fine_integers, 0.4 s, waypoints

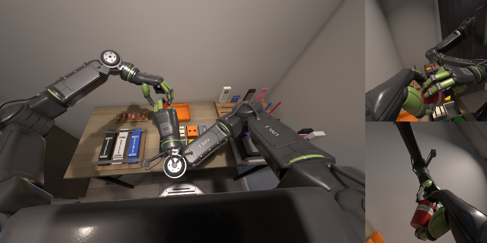R 406 45 239, 88 -8 -46, 46 33 83, 67, tips 15 5 125, 24 88 126, 7 88 125, -10 43 56, -22 42 51. L 427 55 265, -46 -35 -82, -9 93 -35, 43, tips 15 -14 124, 24 -72 125, 6 -72 125, -10 -41 57, -21 -40 52. Base. Head -3 56. Camera 95 -3 620, 56 -3 -83, -6 -100 0
40618,4459,23942,12728,16957,6737,6748,1489,537,12452,2355,8757,12563,656,8813,12522,-987,4259,5584,-2212,4206,5099,42659,5478,26524,35,-26041,5018,4341,1453,-1357,12431,2418,-7158,12538,638,-7240,12538,-955,-4060,5707,-2131,-4035,5155,0,0,0,-598,9725

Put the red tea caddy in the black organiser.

40525,4472,23945,12728,16960,6742,8239,1486,-158,12462,2360,9607,12556,656,9513,12522,-979,4115,6230,-2175,3963,5516,42665,5482,26552,34,-26037,5022,2845,1645,-3250,12129,2232,-6251,12327,557,-6343,12237,-1065,-4317,5557,-2157,-4202,5098,-1,0,1,-600,9715
